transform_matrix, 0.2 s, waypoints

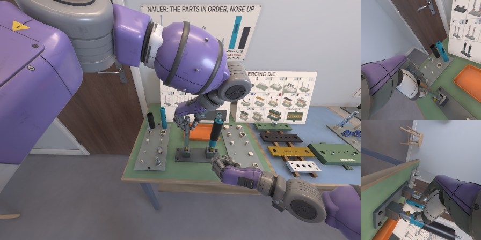R 434 -89 885, 87 37 -34, -39 92 0, 18, tips 15 24 124, 15 70 126, 6 44 74, -10 40 66. L 493 42 980, 0 0 -100, -19 -98 0, 15, tips 15 -31 124, 24 -60 125, 6 -63 125, -10 -44 56. Base. Head 10 42. Camera 177 14 1296, 73 13 -67, 17 -99 0
right matrix: -0.309 -0.394 0.866 0.434 -0.136 0.919 0.369 -0.089 -0.941 -0.004 -0.337 0.885; gripper: 0.018; thumb: 0.015 0.024 0.124; index: 0.015 0.070 0.126; middle: 0.006 0.044 0.074; ring: -0.010 0.040 0.066
left matrix: 0.982 -0.188 0.001 0.493 -0.188 -0.982 -0.001 0.042 0.001 0.001 -1.000 0.980; gripper: 0.015; thumb: 0.015 -0.031 0.124; index: 0.024 -0.060 0.125; middle: 0.006 -0.063 0.125; ring: -0.010 -0.044 0.056
base: 0.000 0.000 0.000
head: 0.173 0.733

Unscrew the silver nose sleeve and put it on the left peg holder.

right matrix: -0.309 -0.385 0.870 0.434 -0.133 0.923 0.361 -0.089 -0.942 -0.004 -0.336 0.885; index: 0.015 0.069 0.126
left matrix: 0.779 -0.627 0.000 0.493 -0.627 -0.779 -0.002 0.042 0.001 0.001 -1.000 0.981; gripper: 0.021; thumb: 0.015 -0.029 0.124; index: 0.024 -0.064 0.125; middle: 0.006 -0.066 0.125
base: -0.001 0.000 0.000
